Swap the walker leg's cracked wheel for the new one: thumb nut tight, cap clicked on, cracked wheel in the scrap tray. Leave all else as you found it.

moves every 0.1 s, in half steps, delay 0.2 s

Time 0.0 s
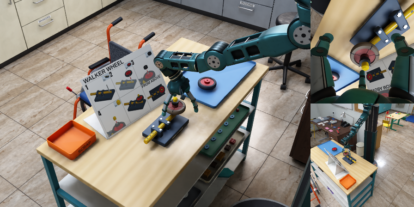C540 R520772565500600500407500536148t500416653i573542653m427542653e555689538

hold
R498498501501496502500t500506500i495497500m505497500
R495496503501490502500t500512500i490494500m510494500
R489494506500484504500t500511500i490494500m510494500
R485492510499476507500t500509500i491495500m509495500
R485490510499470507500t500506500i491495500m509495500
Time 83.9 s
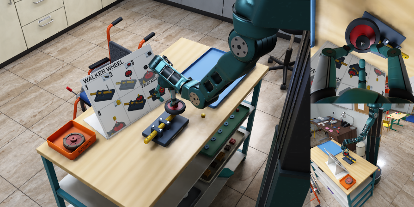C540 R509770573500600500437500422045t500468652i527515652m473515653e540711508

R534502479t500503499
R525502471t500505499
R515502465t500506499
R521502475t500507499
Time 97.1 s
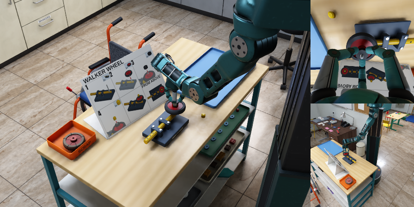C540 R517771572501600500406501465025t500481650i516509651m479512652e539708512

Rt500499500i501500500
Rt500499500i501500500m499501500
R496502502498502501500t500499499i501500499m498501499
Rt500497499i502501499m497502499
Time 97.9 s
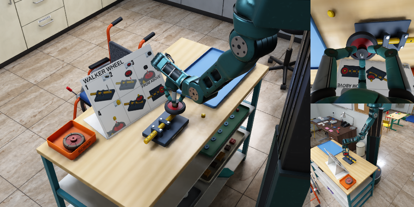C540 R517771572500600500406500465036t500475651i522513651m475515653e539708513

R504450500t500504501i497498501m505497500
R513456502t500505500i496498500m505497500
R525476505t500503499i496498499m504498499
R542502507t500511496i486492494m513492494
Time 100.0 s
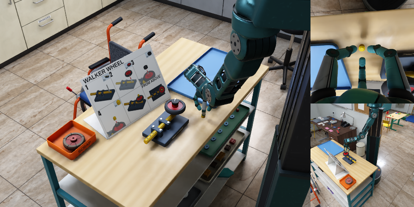C540 R552790578500600500406500466031t500476653i520512652m479512652e554712512

R497534504t500505500i496498500m504498500
R498530501t500505500
R500518500t500505500i496498500m504497500
Rt500505500i496498500m504497500
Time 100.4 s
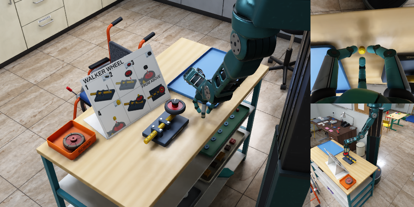C540 R552795579500600500406500466028t500478653i519511652m481511652e553711515

Rt500505500i496498500m504497500
Rt500505500i496498500m505497500
Rt500505498i494497497m506497497
Rt500513493i483490490m517490490
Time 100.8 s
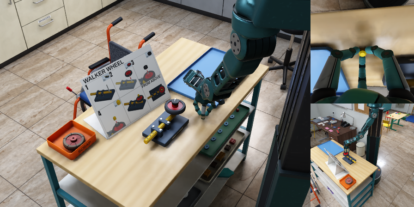C540 R552798579500600500406500466018t500484653i515509653m485509653e553710517

R500498500t500521487i474485481m526485481
R498482501t500522486i472484479m528484479
R496460500
R484436495500498500500
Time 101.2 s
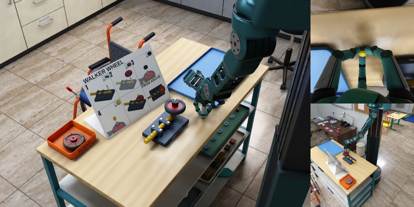C540 R552798579500600500406500466014t500486652i514508652m486508652e553710517

R470418491500494500500
R454412491500490500500
R440414489499488498500
R434418488499488498500
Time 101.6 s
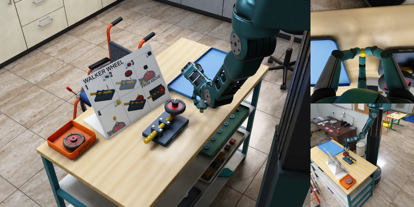C540 R549787578500600500406500465013t500486651i513508652m486508652e554713511

R433418489498488501500
R432418487498488501500
R432422487500490500500
R437440489
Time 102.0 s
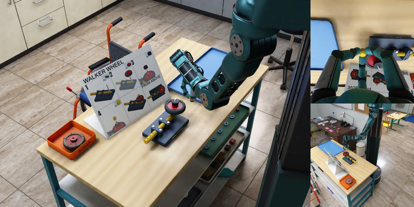C540 R535766576500600500410500456013t500486651i513508652m486508652e549713509

R445462491498502501500
R459496492498510501500
R472524495498514501500
R485536497498516501500
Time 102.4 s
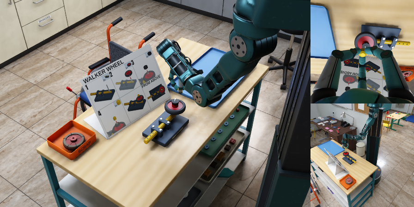C540 R521753573500600501412500452013t500486651i513508652m486508652e542710511

R493532499500514500500
R498522501500508500500
R500512500500504500500
hold
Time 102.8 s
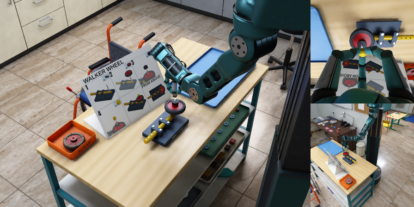C540 R517758572500600500408500461013t500486651i513508652m486508652e539708513

hold
hold
R503512501501500502500t500520488i474486481m527485480
R504522500502500504500
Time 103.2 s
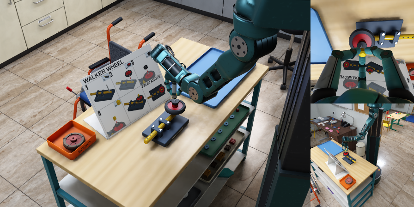C540 R517761572500600500407500464013t500486651i513508652m486508652e539708513

R502524499t500519489i474486482m526486481
R500520500503500501500
R500516500
R500516500i475486483m526486482
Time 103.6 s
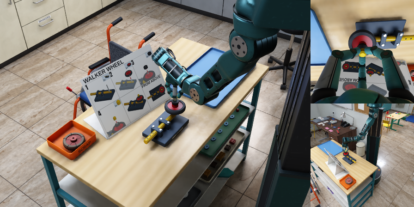C540 R517764572499600501407499464013t500486652i513508652m486508652e540709512

R500514500
R500516500
hold
hold
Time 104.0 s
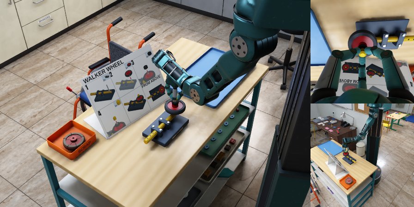C540 R517767573499600502407499464013t500486652i513508652m486508652e540709512

R500508500
R500504500
R500498500
R500494500
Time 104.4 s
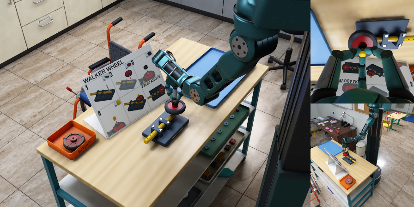C540 R517767573498600502407499464013t500486651i513508651m487508652e540709512

hold
hold
R502498499500502500500t500514493i480490488m520489487
R500498500500504500500t500505498i493496497m507496497
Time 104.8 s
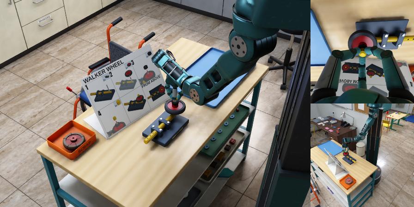C540 R517767573499600501407499464013t500486652i514508652m486508652e540709512

Rt500499500i501500500m499500500
R500500500t500499500
Rt500499499i501501499m499501499
Rt500498499i501501499m499501499
R500498500t500494500i505503500m496503500
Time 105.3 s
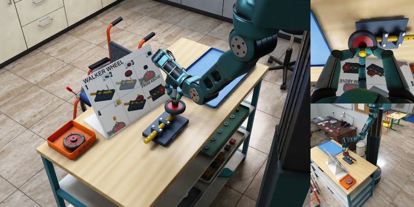C540 R517766573499600501406499466017t500484652i515509652m485509653e540709512

R501484497t500488500i511506500m490506500
R501468497t500484501i514508501m487508501
R501462497500498500500t500482500i516509500m484509500
R501460497500494500500t500482500i516509500m484509500
R503460494500486500500t500482500i516509500m484509500
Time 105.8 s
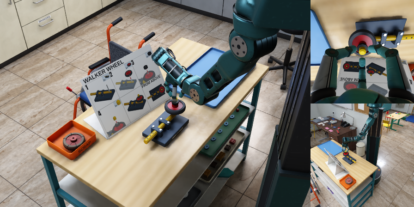C540 R517763572499600501406499466039t500472652i524514652m476514652e540709512

R506460490500478500500t500482500i516509500m484509500
R507454487500472500500t500482500i516509500m483510500
R508446485500468500500t500482500i517510500m483510500
R509446484499468498500t500482500i517510500m483510500
